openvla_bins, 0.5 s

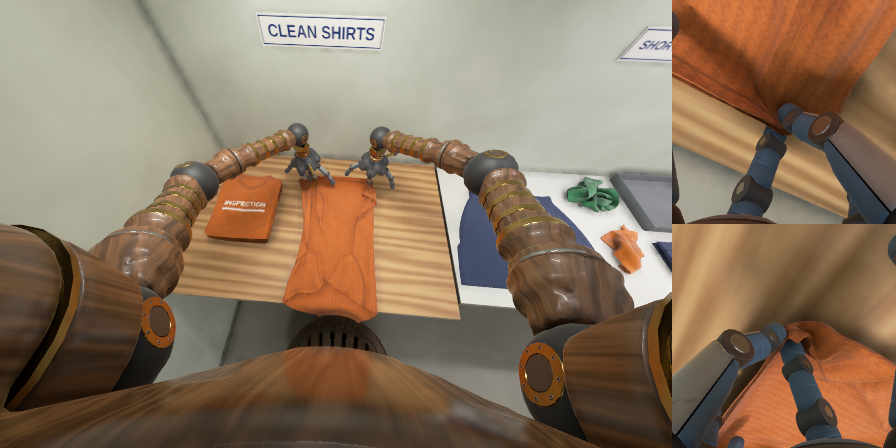R 165 -216 1098, -1 37 93, -31 88 -35, 0, tips 0 -11 182, 116 0 177, 1 7 183, -116 0 176. L -126 -234 1109, 6 37 93, -31 89 -33, 0, tips 0 6 181, 116 0 177, -3 -10 183, -127 0 172. Base. Head 5 60. Camera 1699, 0 -49 -87

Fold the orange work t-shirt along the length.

129 129 132 126 128 128 0 128 128 128 128 128 128 128 128 128 128 128 128 129 129 132 126 128 128 0 128 128 128 128 128 128 128 128 128 128 128 128 128 128 128 128 128
